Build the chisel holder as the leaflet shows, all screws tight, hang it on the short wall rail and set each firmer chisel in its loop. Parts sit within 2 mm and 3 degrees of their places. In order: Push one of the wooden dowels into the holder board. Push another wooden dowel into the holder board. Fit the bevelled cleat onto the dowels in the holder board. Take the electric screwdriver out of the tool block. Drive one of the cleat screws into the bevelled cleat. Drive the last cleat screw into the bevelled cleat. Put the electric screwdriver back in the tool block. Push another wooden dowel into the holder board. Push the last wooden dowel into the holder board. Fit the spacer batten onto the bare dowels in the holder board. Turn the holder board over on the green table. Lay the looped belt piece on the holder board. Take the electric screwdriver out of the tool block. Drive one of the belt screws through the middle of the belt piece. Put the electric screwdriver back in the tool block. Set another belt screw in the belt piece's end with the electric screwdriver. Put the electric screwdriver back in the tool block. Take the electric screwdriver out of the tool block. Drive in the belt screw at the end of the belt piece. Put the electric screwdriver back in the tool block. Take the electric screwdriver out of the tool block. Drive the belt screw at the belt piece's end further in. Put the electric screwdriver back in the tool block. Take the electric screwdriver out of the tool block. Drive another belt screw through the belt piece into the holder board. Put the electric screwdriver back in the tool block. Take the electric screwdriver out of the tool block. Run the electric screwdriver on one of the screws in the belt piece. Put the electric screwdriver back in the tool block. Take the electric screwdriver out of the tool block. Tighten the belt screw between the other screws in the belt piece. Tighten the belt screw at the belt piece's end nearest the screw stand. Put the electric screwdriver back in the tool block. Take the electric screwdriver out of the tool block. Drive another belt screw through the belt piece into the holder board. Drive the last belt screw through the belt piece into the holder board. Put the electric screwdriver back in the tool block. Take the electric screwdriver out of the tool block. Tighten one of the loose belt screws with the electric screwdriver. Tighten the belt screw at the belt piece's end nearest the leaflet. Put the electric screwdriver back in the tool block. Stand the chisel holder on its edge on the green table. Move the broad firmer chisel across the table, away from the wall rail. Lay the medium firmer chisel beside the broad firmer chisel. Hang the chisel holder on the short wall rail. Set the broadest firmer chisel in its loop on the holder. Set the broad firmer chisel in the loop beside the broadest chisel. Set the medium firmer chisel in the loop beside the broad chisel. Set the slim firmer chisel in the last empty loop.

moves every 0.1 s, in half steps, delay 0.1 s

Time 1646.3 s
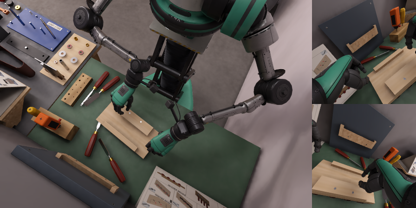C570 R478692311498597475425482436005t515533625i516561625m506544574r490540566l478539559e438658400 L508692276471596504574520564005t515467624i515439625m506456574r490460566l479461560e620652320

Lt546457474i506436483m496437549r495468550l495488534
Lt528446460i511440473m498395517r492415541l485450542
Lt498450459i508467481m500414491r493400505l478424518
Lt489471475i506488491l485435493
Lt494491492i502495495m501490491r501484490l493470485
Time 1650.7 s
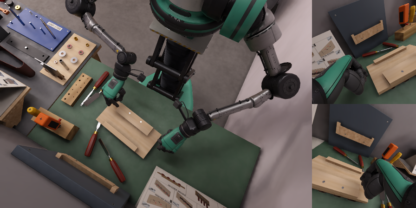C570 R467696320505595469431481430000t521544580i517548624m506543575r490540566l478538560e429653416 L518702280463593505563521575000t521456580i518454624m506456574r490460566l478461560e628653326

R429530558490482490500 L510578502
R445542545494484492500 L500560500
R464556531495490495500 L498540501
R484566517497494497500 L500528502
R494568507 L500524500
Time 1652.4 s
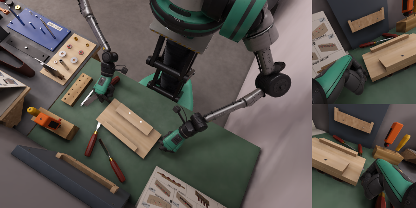C570 R454720331515592464440479423000t521544580i517548624m506543575r490540566l478538560e426649439 L518720282461592506560520577000t521456580i518454624m506456574r490460566l478461560e627660332

R508500492 L490498508
R512500491 L488502509500500502500
R514498491 L485502511
R514494491 L487500511
R512488491 L487494511
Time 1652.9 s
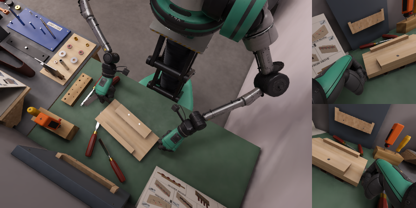C570 R455719330514592464440479423000t521544580i517547624m506543575r490540566l478538560e426649437 L518718282461592504560522577000t521456580i517453624m506456574r490460566l478461560e626661333

R515484489 L485492511
R514484491 L485490511
R502490499
R500494500 L502494500
hold
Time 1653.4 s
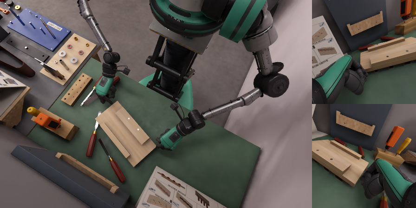C570 R456716329515592464440480423000t521544580i517547624m506543575r490540566l478538560e426649437 L516716283461592506560521577000t521456580i518454624m506456574r490460566l478461560e626661332

hold
hold
R495466503 L502466499
R493436503500502500500 L501434494
R500432484503506503500 L480430489497504495500
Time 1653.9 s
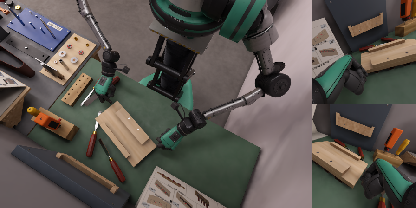C570 R456712329515592463440479423000t521544580i517547624m506543575r490540566l478538560e425648437 L516711283460592506560521577000t521456580i518454624m506456574r490460566l478461560e627660332

R511452461507512506500 L452452485496510491500
R520474439513518507500e514534415 L429476477494514488500
R523492425514522509500e526544395 L418492473493514486500
R527502428514520509500e535544393 L417500477493514486500
R526510440510518509500e539538411 L426506483493514488500
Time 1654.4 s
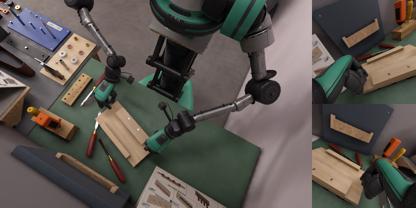C570 R459704316505595470431482430000t521544580i517547624m506543575r490540566l478538560e427651423 L501703278470595505569518570000t521456580i518454624m506456574r490460566l478461560e615660324

R517520463507512506500 L451518491494510492500
R508530483 L477530495
R503540497 L494542499
R502538500 L498540501
R502524500 L500526500
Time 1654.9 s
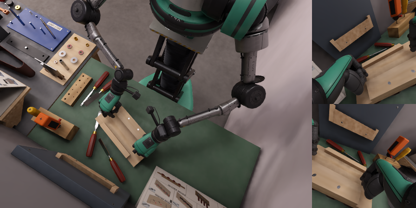C570 R462711310500597474427483434000t521544580i517547624m506543575r490540566l478539560e434658410 L492710276475597503574517565000t521456580i518454624m506456574r490460566l478461560e602663321

R500508500500502500500
R500500500
hold
hold
hold
R501506502 L501506502
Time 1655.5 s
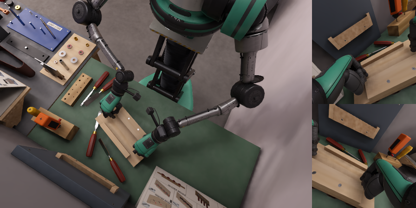C570 R462713310500597474426483435000t521544580i517547624m506543575r490540566l478538560e435659410 L492713276474597503574518565000t521456580i518454624m506456574r490460566l478461560e602664321

R505510505500498500500 L507512506
R510508510500496500500 L513510513500496500500
R511502515500492500500 L520502521500492500500
R511500515500488500500 L522498528500490500500
R509498512500488500500 L522498528500488500500
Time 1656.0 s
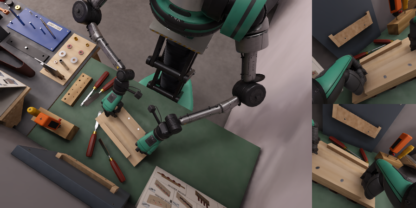C570 R464714312501597474429483432000t521544580i517547624m506543575r490540566l478539560e435660412 L495714279474597502571518568000t521456580i518453624m506456574r490460566l478461560e604665324

R507498512500486500500 L520498529500486500500e523508518
R506498512500486500500 L520498527500486500500
R504498509500486500500 L520500527500486498500
R506498510500486500500e488486509 L520500527500486498500
R506498510500486500500e488484509 L520500529500486500500
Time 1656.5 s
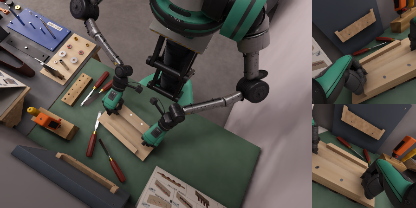C570 R466714315504597475438483424000t521544580i517548624m506543575r490540566l478539560e432658416 L501714286474597499562517576000t521456580i518453624m506456574r490460566l478461560e610668329

R506500510500486500500 L520500527500486500500
R506498508500486500500 L520498527500486500500
R506498510500486500500 L520498529500488500500
R506498510498486500500 L518500529500488500500
R506498508500488500500 L516500526500488500500
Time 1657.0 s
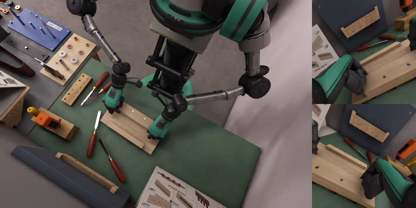C570 R467714317507597475448483416000t521544580i517548625m506543575r490540566l478539560e429655419 L506714293474597496552518583000t521456580i518453624m506456574r490460566l478461560e615671335

R505500505500492500500 L512500519500492498500
hold
hold
L500500500500500500500
hold
hold
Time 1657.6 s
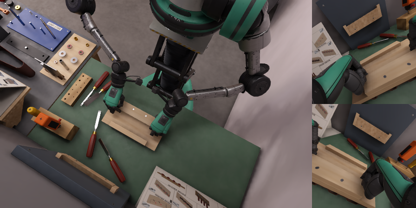C570 R468714318508597476452482414000t521544580i517548624m506543575r490540566l478539560e429654420 L508714296475597494548517586000t521456580i518453624m506456574r490460566l478461560e616672338

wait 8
L500500500
hold
hold
R500502502 L500504500
R500506502 L500506500
R500506502 L500506502
hold
hold
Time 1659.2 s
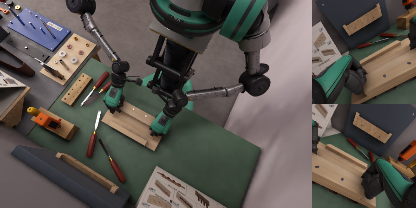C570 R468715318508597476452482414000t521544580i517548624m506543575r490540566l478539560e429654420 L508715296475597494548517586000t521456580i518453624m506456574r490460566l478461560e616672338

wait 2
B498500500
B497500500
B495500500
B494500500
B492500500
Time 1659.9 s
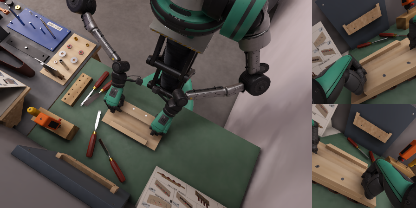C570 R469715319508597476452482414000t521544580i517548625m506544575r490540566l478539560e429654421 L508715297475597494548517586000t521456580i518453624m506456574r490460566l478461560e616672339

B491500500
B490500500
B490500500
B490500500
B490500500
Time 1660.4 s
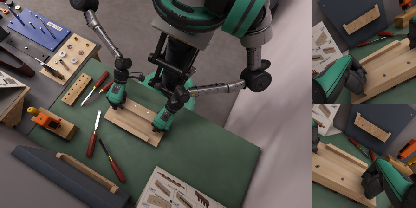C570 R471715323508597476452482414000t521544580i517548625m506544575r490540566l478539560e432654425 L511715301475597494548517586000t521456580i518453624m506456574r490460566l478461560e619672343

B490500500
B490500500
B490500500
B492500500
B493500500
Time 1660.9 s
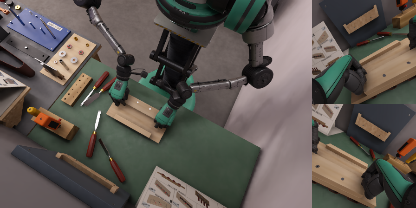C570 R473715327508597476452482414000t521544580i517548625m506544575r490540566l478539560e434654430 L513715306475597494548517586000t521456580i518453624m506456574r490460566l478461560e621672348

B495500500
B496500500
hold
hold
B499500500
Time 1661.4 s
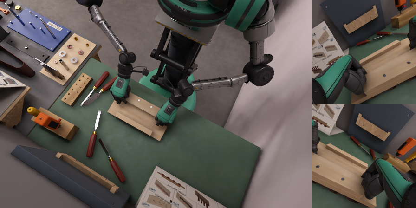C570 R475715330508597476452482414000t521544580i517548625m506544575r490540566l478539560e435654432 L515715308475597494548517586000t521456580i518453624m506456574r490460566l478461560e622672350

B497500500
B495500500
R501498502 B493500500
B492500500
B491500500
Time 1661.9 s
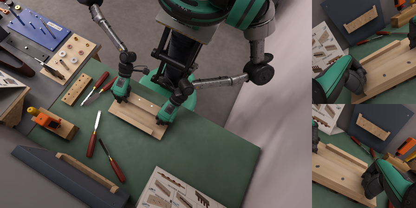C570 R475715331508597476452482414000t521544580i517548625m506544575r490540566l478539560e436654434 L515715309475597495548517586000t521456580i518453624m506456574r490460566l478461560e623672352

B490500500
B490500500
B490500500
B489500500
B489500500
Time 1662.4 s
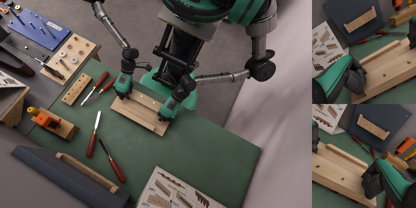C570 R478715336508597476452482414000t521544580i517548625m506544575r490540566l478539560e439654438 L518715314475597494548517586000t521456580i518453624m506456574r490460566l478461560e626672356

B490500500
B492500500
B493500500
B494500500
B495500500
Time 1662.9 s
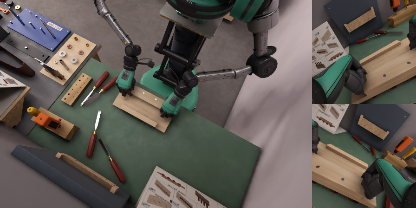C570 R480715340508597475452482414000t521544580i517548625m506544575r490540566l478539560e441654442 L520715318475597494548517586000t521456580i518453624m506456574r490460566l478461560e628672360

B496500500
hold
hold
B498500500
B495500500
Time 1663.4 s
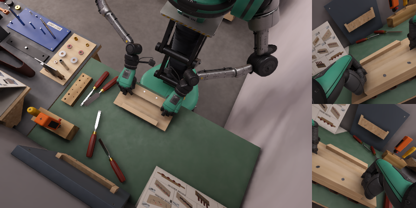C570 R481715341508597475452482414000t521544580i517548625m506544575r490540566l478539560e442654444 L521715320475597494548517586000t521456580i518453624m506456574r490460566l478461560e629672362

B493500500
B492500500
B491500500
B490500500
B490500500
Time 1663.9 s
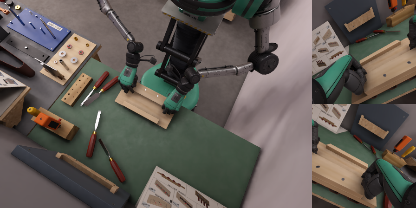C570 R483715345508597476452482414000t521544580i517548625m506544575r490540566l478539560e444654447 L523715323475597494548517586000t521456580i518453624m506456574r490460566l478461560e631672365

B490500500
B491500500
B492500500
B494500500
hold
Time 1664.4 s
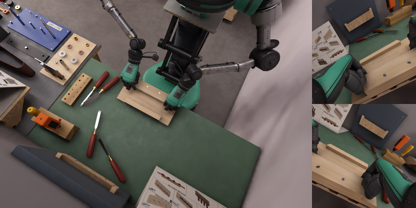C570 R485715349508597475452482414000t521544580i517548625m506544575r490540566l478539560e446654451 L525715327475597494548517586000t521456580i518453624m506456574r490460566l478461560e633672369

B499500500
hold
hold
hold
hold
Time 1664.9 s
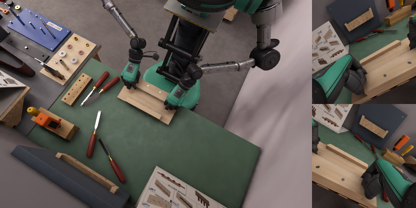C570 R486715349508597476452482414000t521544580i517548624m506543575r490540566l478539560e446654452 L526715328475597494548517586000t521456580i518453624m506456574r490460566l478461560e634672370

hold
hold
hold
R506498510 L504498509
R510498517 L510498517
R511500523 L513500522
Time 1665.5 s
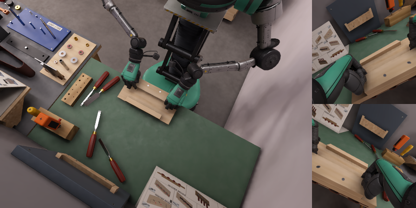C570 R486715350508597476452482414000t521544580i517548625m506544575r490540566l478539560e446654452 L526715329475597494548517586000t521456580i518453624m506456574r490460566l478461560e634672370

R511500523 L512500521
L507500512
R503498505 L503500505
hold
hold
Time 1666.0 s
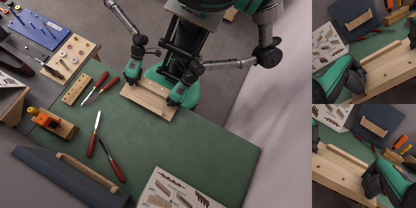C570 R488715354508597475452482414000t521544580i517548625m506544575r490540566l478539560e446654455 L528715332475597494548517586000t521456580i518453624m506456574r490460566l478461560e636672372

R497498493 L497498495
R493494486 L493492488
R493476486 L493474488
R496452493 L496452491
R497424497 L499426496
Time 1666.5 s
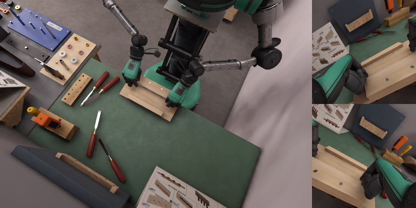C570 R487712352508597475452482414000t521544580i517548624m506543575r490540566l478539560e446654454 L527712330475597494548517586000t521456580i518454624m506456574r490460566l478461560e635672371

R500406500e481464495 L500410500
R502398500e479460493 L500400502
R502406500e483466492 L500404500
R500442500 L500438500
R500478500
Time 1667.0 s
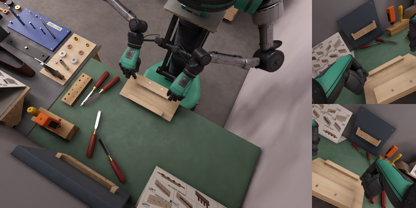C570 R487689352508597475452482414000t521544580i517548624m506543575r490540566l478539560e442645453 L527689330475597494548518586000t521456580i518454624m506456574r490460566l478461560e634668365

hold
hold
hold
R496494499488500507500 L503492497488500507500
R492486498476500513500 L504486493476500513500e528494513
R492484500470500516500 L504484493470500516500e531494517
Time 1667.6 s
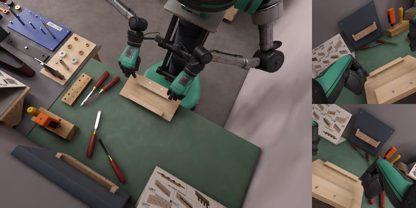C570 R487687351506596473452479415000t521544580i517548624m506543575r490540566l478539560e441645453 L527687329473596492548521585000t521456580i518454624m506456574r490460566l478461560e634668364

R492484500469500518500 L501484494469500518500e528498523
R492484498469500518500 L504484493469498518500e525500526
R491486496470502516500 L504484491470498516500
R490486498470502516500 L502486490470500516500
R490486498472500516500 L502486492470500516500
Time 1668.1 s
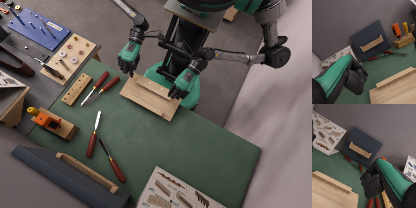C570 R484683350493585448457450424000t521544580i517548624m506543575r490540566l478539560e442647459 L527682326460585467542549576000t521456580i518454624m506456574r490460566l478461560e641667370

R490486498471500518500 L502486492469500518500
R490488498469500518500 L502486492469500518500
R491488496470500516500 L502488490469500518500
R491486496470500516500e505510503 L502488490470498516500
R495490503469502518500e506510501 L505490495472498516500e500516535
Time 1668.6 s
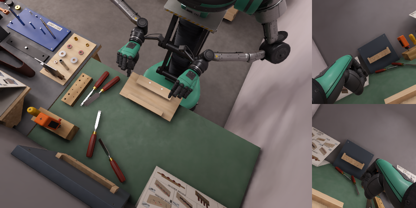C570 R481679349481567428467427441000t521544580i517548624m506543575r490540566l478539560e444650463 L527678323449566446533574559000t521456580i518454624m506456574r490460566l478461560e645670378

R498490508469502518500 L508492500469498518500e501512533
R500492510470500516500 L509496504469500518500e501510529
R497494512470500516500 L509496506470500516500
R497496512469500518500 L509494504470500516500
R498494510471500518500 L510492502469500518500
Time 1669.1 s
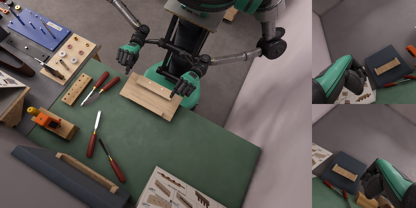C570 R480675350472541413479409463000t521544580i517548624m506543575r490540566l478539560e446653463 L529675323441542431521590537000t521456580i518454624m506456574r490460566l478461560e645673386

R498494510472500516500 L510494502469500518500
R498494510470500516500 L509494504469500518500
R498496510470500516500 L507494504470500516500
R498494508469502518500 L508492502470500516500
R498494508469502518500 L508494502470500516500
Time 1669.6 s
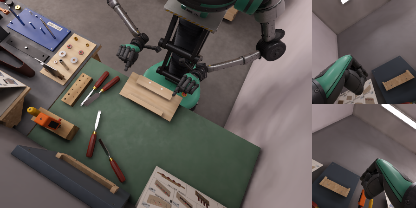C570 R479673352468513406494401489000t521544580i517548624m506543575r490540566l478539560e448657462 L531673323437512423506599511000t521456580i518454624m506456574r490460566l478461560e643673383

R498494508472500514500 L507494504472500516500
R499498506484500509500 L504496501483500510500
L502498500493500504500
R500498500
R500498500500500500500
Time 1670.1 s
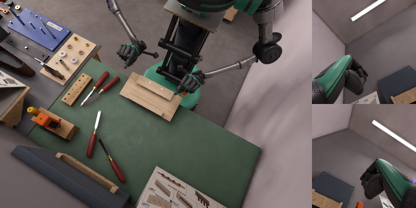C570 R478671354467492406504400507000t521544580i517548624m506543575r490540566l478539560e450660459 L533671324437491423495600492000t521456580i518454624m506456574r490460566l478461560e640674380

hold
hold
B495500500
B483500500
B468500500
B459500500
